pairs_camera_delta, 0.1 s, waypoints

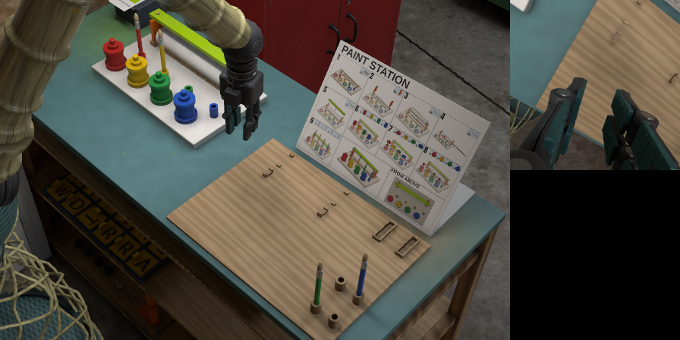R -29 -100 1681, -1 68 73, 88 35 -31, 30. Base. Camera 1407, 0 -68 -73

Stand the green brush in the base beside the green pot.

position x=+18 y=+20 z=-21 rotation rx=+0.0 ry=+1.1 rz=+0.9 | base forward=+0 left=+0 turn_left=+0.0
